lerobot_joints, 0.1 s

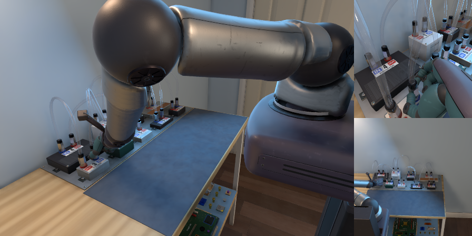R joints -57 82 -49 97 15 -12 114, 644 109 53, 56 29 -77, 49 -87 3, 6, tips 19 32 106, 18 61 108, 6 45 63, -10 43 56, -22 42 51. Torso joints 755. Base. Camera 82 497 451, 46 -79 -40, -87 -49 -3
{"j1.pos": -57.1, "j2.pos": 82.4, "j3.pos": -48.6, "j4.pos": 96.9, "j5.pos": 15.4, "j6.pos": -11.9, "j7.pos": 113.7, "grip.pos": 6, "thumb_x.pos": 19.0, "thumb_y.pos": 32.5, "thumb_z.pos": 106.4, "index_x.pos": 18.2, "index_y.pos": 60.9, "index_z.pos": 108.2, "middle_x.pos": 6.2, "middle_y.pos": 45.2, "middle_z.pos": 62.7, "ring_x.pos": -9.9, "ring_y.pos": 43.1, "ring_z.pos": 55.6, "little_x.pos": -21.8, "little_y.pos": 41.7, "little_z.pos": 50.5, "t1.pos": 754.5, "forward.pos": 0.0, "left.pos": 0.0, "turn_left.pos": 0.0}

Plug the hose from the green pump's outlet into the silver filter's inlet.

{"j1.pos": -57.1, "j2.pos": 82.7, "j3.pos": -48.5, "j4.pos": 96.6, "j5.pos": 15.5, "j6.pos": -11.7, "j7.pos": 113.7, "grip.pos": 0, "thumb_x.pos": 19.8, "thumb_y.pos": 54.2, "thumb_z.pos": 93.5, "index_x.pos": 23.3, "index_y.pos": 37.0, "index_z.pos": 91.0, "middle_x.pos": 6.2, "middle_y.pos": 45.3, "middle_z.pos": 62.6, "ring_x.pos": -10.1, "ring_y.pos": 43.3, "ring_z.pos": 55.5, "little_x.pos": -21.4, "little_y.pos": 41.7, "little_z.pos": 50.5, "t1.pos": 753.9, "forward.pos": 0.0, "left.pos": 0.1, "turn_left.pos": 0.0}
